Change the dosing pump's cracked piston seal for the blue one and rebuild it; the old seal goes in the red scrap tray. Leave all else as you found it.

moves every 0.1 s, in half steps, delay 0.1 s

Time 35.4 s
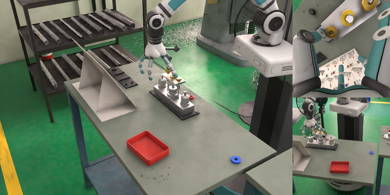C533 R503677578501600500413501450113t500432646i613463629m537551647r463551646l387463629e586555593

R494498475t500504500
R532496472t500500501
R547494473t500499500
R551498480t500496500
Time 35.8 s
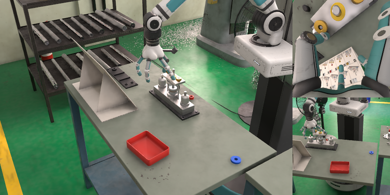C533 R502676572500600500413500450106t500443647i613463629m537551647r463551646l387463629e584557591

R557500499t500491500
R552500519t500487500
R512498532t500490500
R471500535t500499500
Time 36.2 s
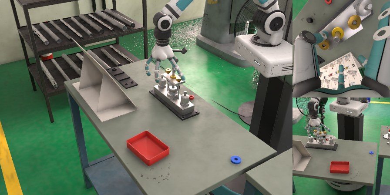C533 R512676572500600500413500450111t500435646i613463629m537551647r463551646l387463629e591552591

R456500531t500502500
R454500523t500504500
R449498504t500508500
R456498486t500509500
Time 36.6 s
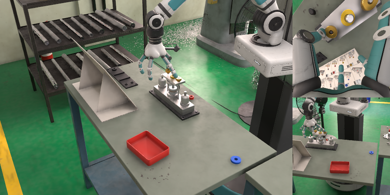C533 R503677578501600500413501450113t500432646i613463629m537551647r463551646l387463629e586555593

R494498475t500504500
R532496472t500500501
R547496473
R551498480t500496500
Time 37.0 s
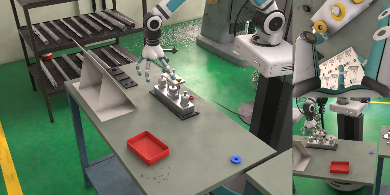C533 R502676572500600500413500450106t500443647i613463629m537551647r463551646l387463629e584557591

R557502499t500492500
R550500519t500490499
R509498531t500496500
R475498535t500499500
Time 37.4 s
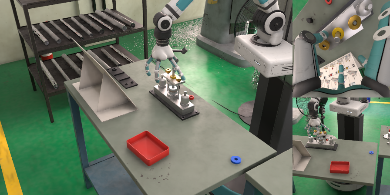C533 R512677572500600500413500450111t500436646i613463629m537551647r463551646l387463629e591552591

R483500535t500502500
R507500531
R513496520
hold
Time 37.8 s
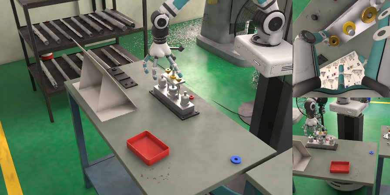C533 R510677579500600500413500450110t500436646i613463629m537551647r463551646l387463629e590552593

hold
R502500501r501499500
R509500504498504500500t500504500m498497500r503497500
R516498507496508501500t500507500m495494500r505494500
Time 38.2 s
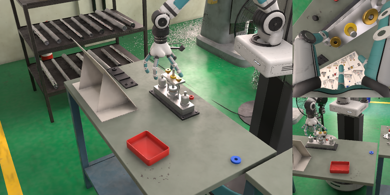C533 R510677579500600500413500451110t500437646i613463629m537551647r463551646l387463629e590552594

R521498510494514501500t500510500m494491500r506492500
R523500511494522499500t500511500m493490500r507491500
R523500509493528497500t500511500m493490500r507490500
R520500508493534497500t500511500m493490500r507490500
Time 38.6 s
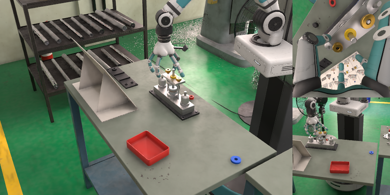C533 R515677580500600496407498463087t500448646i613463629m531542647r470542646l387463629e593550595

R520500508495542497500t500511500m493490500r507490500
R518500508495546497500t500511500m493490500r507490500
R514500507497550497500t500511500m493490500r507490500
R510498506497550497500t500511500m493490500r507490500
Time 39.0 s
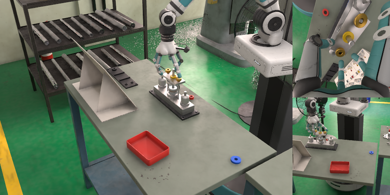C533 R518677582500600492400500494060t500462646i613463629m523530647r478531647l387463629e595549597

R505498503497546497500t500511500m493490500r507490500
R503500503499540496500t500511500m492490500r507490500
R502500501501530498500t500512500m492490500r507490500
R502498501500518498500t500512500m493491500r507490500
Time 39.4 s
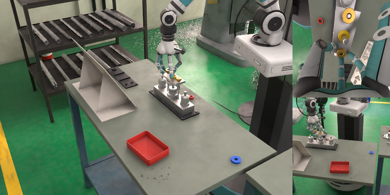C533 R519677582500600491404502527033t500475647i613463629m514519647r486520647l387463629e596548597

Rt500502499i500500501m498497499r502497499
R503498503500500500500t500505497i497501503m496494496r503496497l502501502
Rt500509493i494502505m494491493r505493494l506502505
R502498501500490500500t500512494i492503507m493490494r506492495
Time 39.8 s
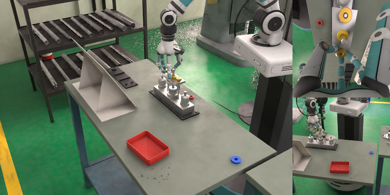C533 R519677582500600491405503532022t500480646i611464630m511516647r489515646l388463630e596548597

R500498502500454500500i493502506r505493496l506502505
R500498502500416500500t500510495i496502503l506502505
R500498502500396500500i498501502l506502505
R500498502500392500500i498501501l506502504
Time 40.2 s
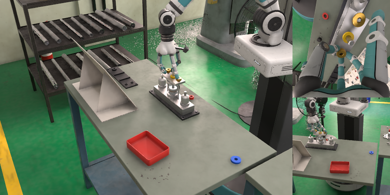C533 R519677582504600492401503489021t500481646i602467639m511516647r490514646l395466636e595549597

R502498501500390500500i497501502m494490494l506502504
R502498500500388500500i497501502l506502504
R502496501500420500500i496501503l507502504
R503492503500466500500l507502504
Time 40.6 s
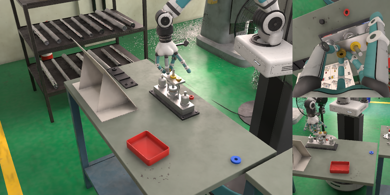C533 R519677581508600497440503420021t500481646i599468641m511515647r489514646l402468641e592550596

R501490504i498500501
R501490504i502499498l504502502
hold
R503494503
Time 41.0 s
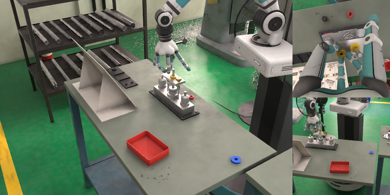C533 R519676582509600498446503416021t500481645i595469643m511516647r489514646l408470644e593550595

Rl502501501
hold
hold
R501496504t500507497m496491496r505495497
R501492504t500506497m496492496r504496497
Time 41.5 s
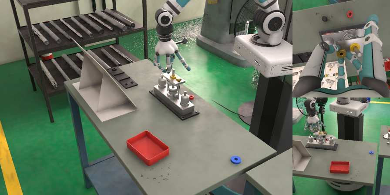C533 R519676582509600498446503416021t500481646i595469643m511516647r489514646l410471645e593550595

R503488503t500505498m497493497r504497498
R502486501r503497498
R500472502r502497498
R500450502t500505498r502498499
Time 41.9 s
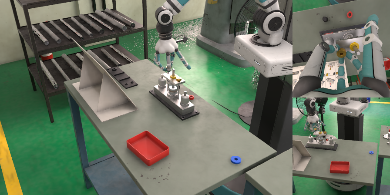C533 R519673582509600498446503416022t500481646i595469643m512515647r490515646l410471645e594549596

R510430506500504500500
R521420511500510502500i506498496m496494497l499499499
R538444520500514502500r502498499
R554488528502514501500l498499499
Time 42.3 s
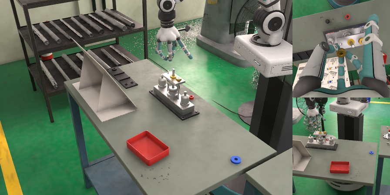C533 R522659583507600498442502419022t500480646i596469643m512515647r490515646l410471645e603545597

R559534531502518501500m497494497
R556566530503524503500t500504498r501498499l498499499
R550586527503526503500i503499498
R542594523503526503500
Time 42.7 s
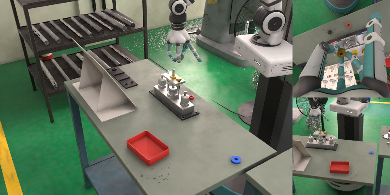C533 R534668589505600499430503429022t500480646i599468641m512515647r489515646l408470644e610542599

R533596519501526506500
R528598514501524506500
R521600510501522504500
R512602507501518504500
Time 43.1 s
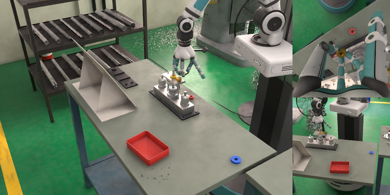C533 R541690593502600499417501444022t500480647i601467639m512515647r489515646l408470643e602545599

R508596506500512502500
R505584503500506502500
R502562501
R502540501
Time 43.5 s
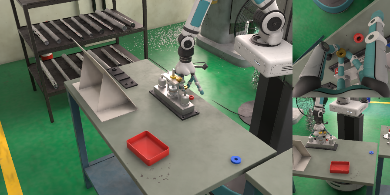C533 R542711593500600500413500450022t500480647i601467639m512515647r489515646l408470643e586554598

R502520501
hold
hold
hold
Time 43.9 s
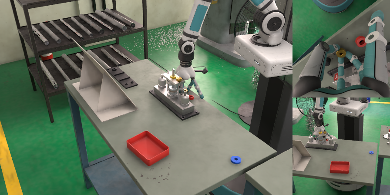C533 R542715593500600500413500450022t500480647i601467639m512515647r489515646l408470643e581558597

R500500502t500503498m498497498r501499499l499500500
Rt500501500m499499500r501500500l499500500
Rt500499500m500501500r500501500l501500500
Rm501501500r499501500l501500500
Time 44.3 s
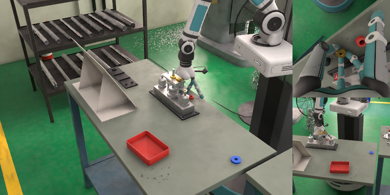C533 R542715593500600500413500450022t500479647i601467639m512515647r489515646l407469643e581558597

Rt500499500m501501500r499501500
Rt500499500m501501500r499501500
Rt500496500m503504500r497503500
R502494501t500494500i505499496m504506500r497505500l491497495
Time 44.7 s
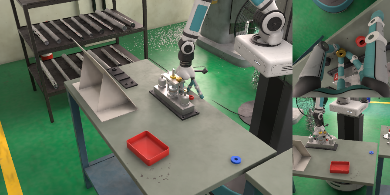C533 R542715593500600500413500450025t500478647i601467639m512516647r488516646l408470643e581558597

R502470501t500494500i508497493m504506500r497504500l486496491
R502440500t500498500m502503500l485495490
R500414498500504500500t500501500i506498495l489497492
R499400494502510500500m499499500l492498494
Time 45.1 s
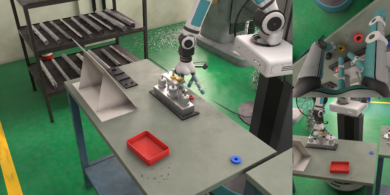C533 R542706593500600500413500451036t500473647i604466637m516522646r485520646l395465635e587554598

R494394483504516499500l494498495
R491396469505522497500i504499497
R485400460505528497500i504499497
R483406453506532499500
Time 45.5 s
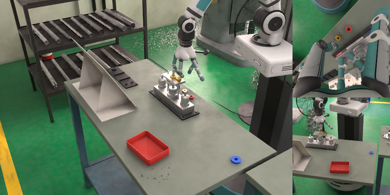C533 R540683588501600503407502463035t500474646i607465634m515521646r485520646l388463630e604544597

R479410445508532498500i504499496
R477416438508532498500
R473428430506530499500
R473448426506526499500i502499498
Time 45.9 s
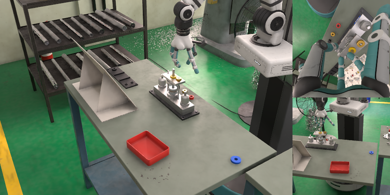C533 R535664575502600508401504487035t500474646i609465633m515521646r485520646l387463629e612542595

R477490438504520501500
R483532455502514501500
R493564477500508500500i504499496
R498578492500504500500
